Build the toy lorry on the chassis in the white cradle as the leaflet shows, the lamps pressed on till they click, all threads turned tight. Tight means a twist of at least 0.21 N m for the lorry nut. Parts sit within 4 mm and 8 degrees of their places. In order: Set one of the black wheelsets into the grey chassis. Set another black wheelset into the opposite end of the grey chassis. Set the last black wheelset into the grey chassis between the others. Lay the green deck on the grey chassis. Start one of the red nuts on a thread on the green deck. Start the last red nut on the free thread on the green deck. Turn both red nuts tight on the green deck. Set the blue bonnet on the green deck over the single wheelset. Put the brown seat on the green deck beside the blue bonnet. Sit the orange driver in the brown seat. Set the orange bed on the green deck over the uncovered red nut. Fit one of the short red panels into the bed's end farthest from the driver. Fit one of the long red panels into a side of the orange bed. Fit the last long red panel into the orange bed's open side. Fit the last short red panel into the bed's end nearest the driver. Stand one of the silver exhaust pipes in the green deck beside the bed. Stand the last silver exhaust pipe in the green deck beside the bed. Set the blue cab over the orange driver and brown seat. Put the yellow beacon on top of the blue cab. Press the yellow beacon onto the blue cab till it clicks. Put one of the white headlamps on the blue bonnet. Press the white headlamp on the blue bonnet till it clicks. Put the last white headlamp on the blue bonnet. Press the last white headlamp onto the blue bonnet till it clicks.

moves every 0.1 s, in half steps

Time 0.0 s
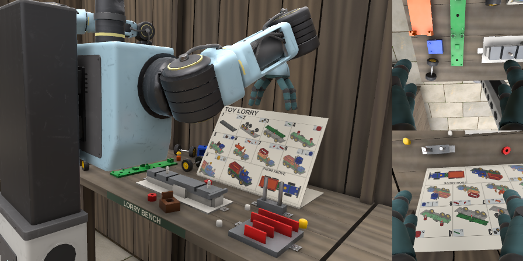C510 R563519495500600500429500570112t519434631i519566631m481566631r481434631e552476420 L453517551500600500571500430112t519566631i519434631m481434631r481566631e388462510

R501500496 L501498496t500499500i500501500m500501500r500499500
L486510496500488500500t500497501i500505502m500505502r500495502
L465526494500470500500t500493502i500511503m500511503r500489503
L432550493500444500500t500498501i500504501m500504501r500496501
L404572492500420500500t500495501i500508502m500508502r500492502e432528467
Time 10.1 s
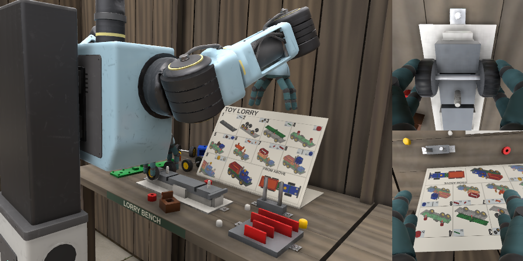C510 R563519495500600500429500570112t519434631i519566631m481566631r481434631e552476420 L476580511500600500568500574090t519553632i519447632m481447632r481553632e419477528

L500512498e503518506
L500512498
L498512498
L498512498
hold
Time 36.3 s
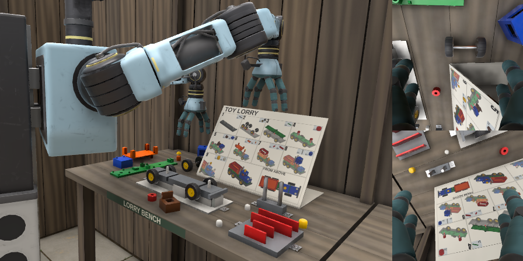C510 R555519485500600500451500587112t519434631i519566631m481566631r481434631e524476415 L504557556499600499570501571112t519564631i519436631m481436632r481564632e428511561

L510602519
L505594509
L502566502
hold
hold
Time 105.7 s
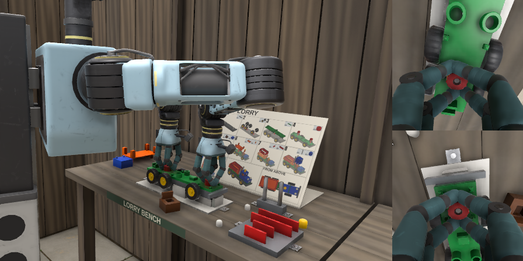C510 R516576475500600500417500444000t520497630i519504630m481506629r481499628e533501403 L482577506500600500441500419000t519498626i519492630m481499628r481506631e429514560

R498498500500650500500 L498498498500650500500
R498498498500650500500e500496502 L498498498500650500500
R498498500500652500500 L498498498500652500500
R498498500500652500500 L498498498500652500500
R498498500500652500500 L498498498500652500500i500535474
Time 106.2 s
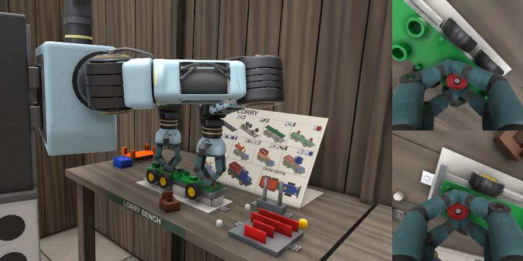C510 R516576475500600500411500545000t520497630i519504630m481505629r481499628e533501403 L482577506500600500401500511000t519498625i519490631m481500627r481506631e430512560

R498498500500626500500 L500498498500626500500
R498498500500580500500 L500498498500580500500m500528478
hold
hold
hold
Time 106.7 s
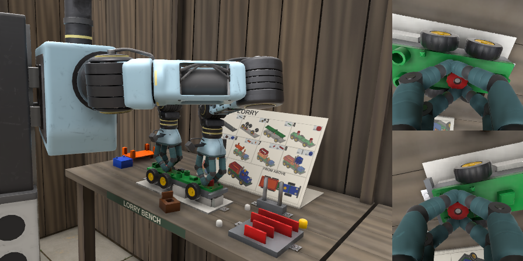C510 R516577475500600500440500580000t520497630i519504630m481505629r481499628e533502403 L482577506500600500416500554000t519498625i519490631m481501627r481508632e430511560

hold
Ri500466473m500468476r500529476 Lt499486491i500534475m500527479
Rt499514491i500477484m500478485r500519486 Lt499495497i500525484m500517488r500472481
Rt499494499i500501497m500501498r500496499 Lt499513503i500503496m500494500r500496494
Rt499482501i500519501m500518502r500478503 Lt500522505i500487500m500477504r500514499
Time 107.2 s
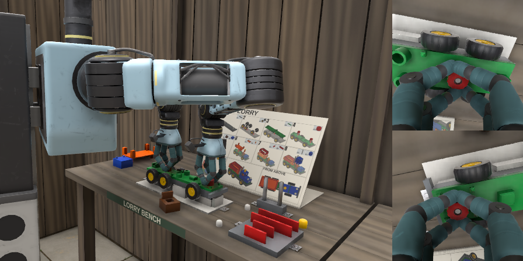C510 R516577475500600500440500580000t519495629i519504628m481505628r481498628e533502403 L482577506500600500416500554000t519503626i519493628m481499627r481507630e430511560

R498498498500500500500t499480502i500522502m500521502r500475503 Lt500524506i500482502m500474505r500518500
R498498498t499480502i500524503m500522503r500474503 Lt500523504i500480503m500474504r500519502
Rt500491500i500516501m500510501r500485501 Lt500510501i500490501m500488501r500510500
Rr500485501 Lt500503500i500497500m500496500r500503500
Ri500502500r500495501 Lt500498500m500501500
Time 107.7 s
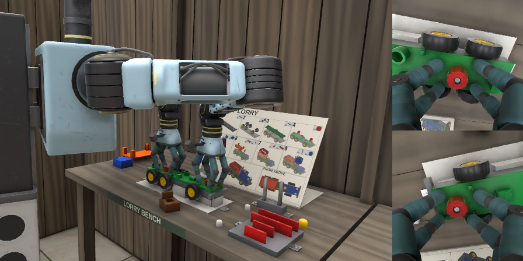C510 R516576475500600500440500580036t519477630i519529631m481521630r481471631e533501403 L482577506500600500416500554036t519527631i519474631m481474631r481525631e430512560

R498498498t500496501i500497500m500506501r500501500 L500496498
R498494498500492500500t500500501i500496499m500501500r500504499 L498490500500494500500
R500492500504456497500t500504499i500491498m500495499r500509498 L500488502504458497500
R501492504509414493500t500506499i500490498m500492498r500510498e502492488 L499490506511416495500
R501494508513382492500t500498501i500501501m500504501r500500501e502494482 L497494508517382496500
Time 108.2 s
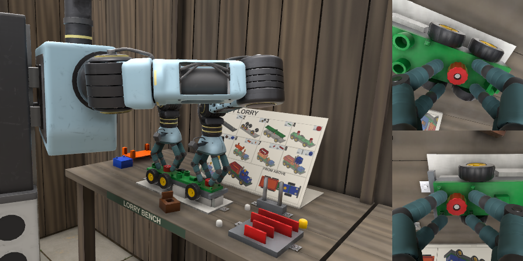C510 R517575476502600503420499560023t519480630i519520629m481517629r481479629e533501402 L482575507501600504404500529035t519525632i519474631m481475631r481525631e430511560

R499494510517368492500e503496480 L495496509518368498500e525498491
R495496509519364494500t500495501e501502474 L489496509518362502500
R491496509521362497500e503508474 L487496506518360504500
R485500506520360501500i500501500 L484498502517360508500
R483502506518368504500 L482502498517368510500
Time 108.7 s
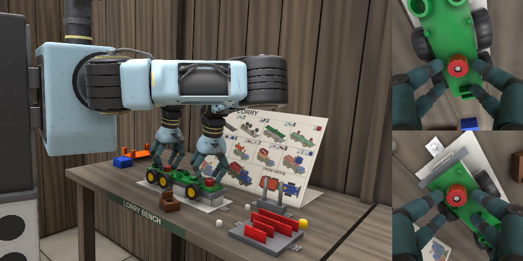C510 R515574478494599515405499469034t519475631i519525631m481525631r481475631e534501398 L480575508489599512422499438035t519525632i519474631m481475631r481525631e435511558

R488506502514404504500 L486506496511404509500
R492502501508446503500
L496500499
L496498499502494500500
hold
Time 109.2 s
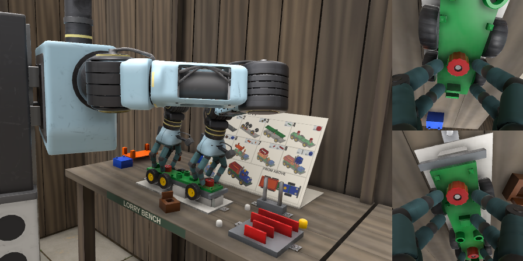C510 R514575479487598517420500440034t519475631i519525631m481525631r481475631e534504396 L478575508482598511446500416035t519525632i519474631m481475631r481525631e436513557

hold
hold
Rt500505500i500495500m500495500r500505500 Lt500494500i500505500m500505500r500495500
hold
Rt500505500i500495500m500495500r500505500 Lt500494500i500505500m500505500r500495500
Rt500505500i500495500m500495500r500505500 Lt500499500i500505500m500505500r500495500
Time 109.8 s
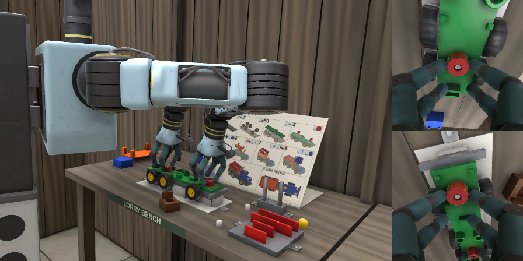C510 R514575479487598517420500440025t519479631i519521631m481520631r481480631e534504396 L478575508482598511446500416025t519520632i519479631m481480631r481520631e437513557

Rt500500499i500495500m500495500r500505500 Lt500499499i500505500m500505500r500495500
Ri500500499m500495500r500505500 Li500501500m500505500r500495500
Rt500499500m500495500r500505500 Lm500505500r500495500
Ri500500499m500495500r500505500 Lm500505500r500495500
Rt500499500m500495500r500505500 Lt500499500m500505500r500495500
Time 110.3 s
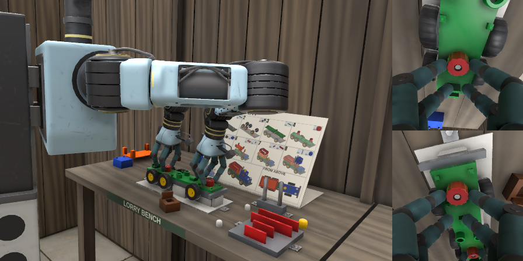C510 R514575479487598517420500440026t519478631i519521631m481513631r481487631e534504396 L478575508482598512446500416025t519521631i519479632m481487631r481513631e437513557

Ri500501500m500495500r500505500 Lm500505500r500495500
Rm500495500r500505500 Lm500505500r500495500
Rm500495500r500505500 Lm500505500r500495500
Rm500495500r500505500 Lm500505500r500495500
Rt500504499i500494498m500494497r500506497 Lt500493498i500510497m500508496r500493496
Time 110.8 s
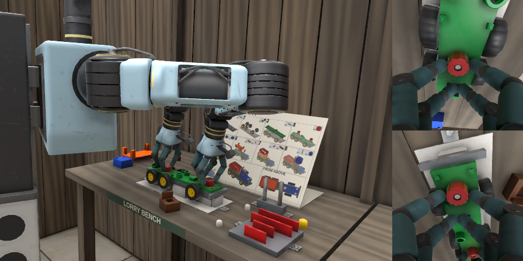C510 R514575479487598517420500440028t519477631i519522631m481507631r481493631e534504396 L479575508482598511446500416025t519521631i519480631m481493632r481507631e437513557

Rt500515495i500478491m500480488r500520488 Lt500483493i500525489m500521487r500479487
Rt500504501i500496501m500497500r500502500 Lt500474488i500537479m500532476r500468476
Rt500506498i500490497m500489495r500511495 Lt500473487i500539477m500533474r500466474
Rt500516494i500476489m500475485r500525485 Li500538476m500533474
Rt500525487i500463477m500464471r500536471
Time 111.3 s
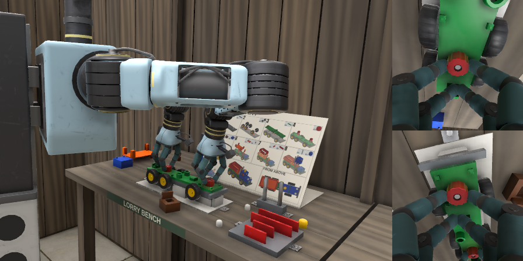C510 R514575479487598517420500440021t519481630i519518630m481505631r481495631e534504396 L478575508482598512446500416020t519518630i519482631m481495630r481505630e437513557

Ri500464478m500465472r500535472
R500500498500504500500t500524488i500463478m500464472r500536472 L498498500500506500500
R502500498500514498500 L498498500500514498500
R502500498500522498500 L498498500500522498500
R504500501500528498500 L500498500500528500500
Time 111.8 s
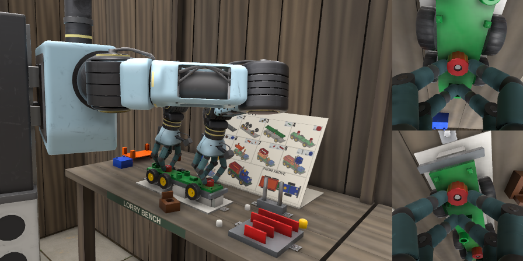C510 R514575479489598518416500446020t518482630i519518630m481505630r481496630e534504396 L479575508484598513439500421020t519518630i519482631m481495630r481505630e437513557

R504500501500530500500 L500498500500530500500
R504500501500530500500 L500498500500530500500
R504500499500532500500 L500498502500530500500
R504500499500532498500 L502498502500530500500
R504500499500532500500 L502498502500530500500
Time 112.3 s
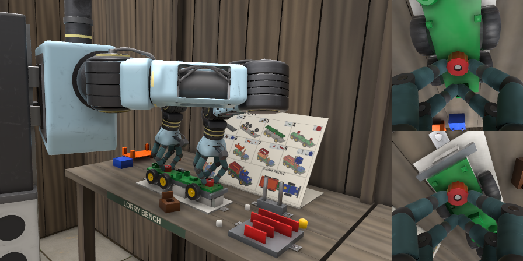C510 R515575479493598519406500466020t518482630i519518630m481505630r481496630e534503396 L479575509487598516424500435020t520518630i519482631m481495630r481505630e437512557

R504500499500530500500 L502498500500530500500
R504500499500530500500 L502498500500530500500
R502500498500530498500 L502498500500530500500
R502498498500530498500e500492500 L502498500500530500500
R502498498500530498500 L502498500500530500500
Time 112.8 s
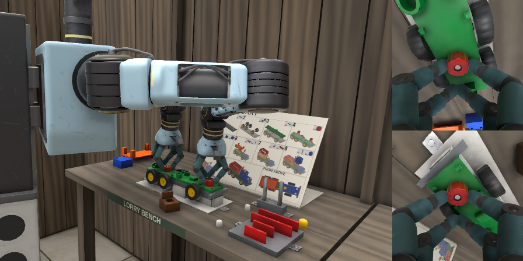C510 R516575480497598521401500487020t518482630i519518630m481505630r481496630e534503396 L480575509490598519412500453020t519518630i519482631m481495630r481505630e437511557

R504498499500530500500 L502498500500530500500
R504498499500530500500 L502498500500530500500
R504498499500530500500 L502498500500530500500
R504500497500530498500 L502498500500530500500
R502498496500530498500 L502498500500530500500
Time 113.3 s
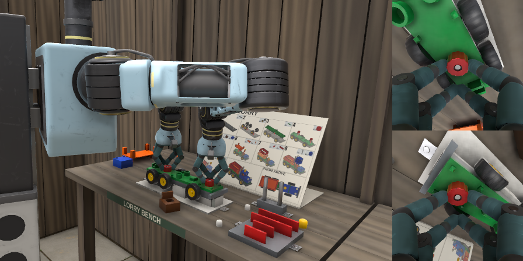C510 R517575480502598521400500508020t518482629i519518630m481505630r481496630e534502396 L481575510494598520404500472020t519518630i519482631m481495630r481505630e437511558

R502498496500532498500 L502498498500530500500
R502498496500532500500 L502498498500530500500
R504498497500530500500 L502498498500530500500
R504498497500530500500 L502498498500530500500
R502498496500530498500 L502498498500530500500
